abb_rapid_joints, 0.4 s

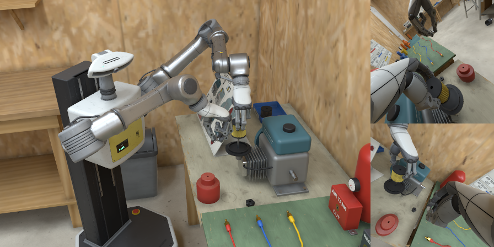R joints 112 63 -74 111 100 -67 40, 603 -65 328, 0 0 -100, 78 63 0, 7, tips 16 36 134, 26 59 135, 7 60 135, -11 46 60. L joints 126 74 -102 116 121 -46 5, 582 145 268, 0 0 -100, -56 83 0, 50, tips 13 -15 134, 25 -81 136, 7 -82 135, -11 -47 60. Torso joints 535. Base. Camera 1143 -1070 1045, -48 72 -50, 85 53 -5
T_ROB_R: MoveAbsJ [112.0,62.6,-73.8,111.4,99.5,-66.6,40.0], vmax, fine, tool0;
T_ROB_R: g_MoveTo 7.2;
T_ROB_R: Set_thumb [16.2,36.1,133.8];
T_ROB_R: Set_index [26.2,59.1,134.9];
T_ROB_R: Set_middle [6.9,60.0,135.2];
T_ROB_R: Set_ring [-10.8,46.4,59.9];
T_ROB_L: MoveAbsJ [126.3,74.0,-102.4,116.2,121.2,-46.1,4.8], vmax, fine, tool0;
T_ROB_L: g_MoveTo 50.4;
T_ROB_L: Set_thumb [12.7,-14.6,133.9];
T_ROB_L: Set_index [25.3,-81.0,135.6];
T_ROB_L: Set_middle [6.5,-81.5,135.3];
T_ROB_L: Set_ring [-10.9,-46.8,60.4];
Set_torso [534.9];
Set_base [0.0,0.0,0.0];

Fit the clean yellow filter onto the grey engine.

T_ROB_R: g_MoveTo 0.0;
T_ROB_R: Set_thumb [12.2,47.3,130.4];
T_ROB_R: Set_index [24.8,53.2,132.6];
T_ROB_R: Set_middle [6.2,54.0,132.2];
T_ROB_R: Set_ring [-10.7,46.2,60.1];
T_ROB_L: MoveAbsJ [125.6,74.0,-102.9,117.2,119.9,-44.9,5.5], vmax, fine, tool0;
T_ROB_L: g_MoveTo 35.4;
T_ROB_L: Set_thumb [10.7,-33.7,130.9];
T_ROB_L: Set_index [24.7,-71.0,133.6];
T_ROB_L: Set_middle [6.4,-72.4,133.1];
Set_base [-0.1,-0.1,0.0];
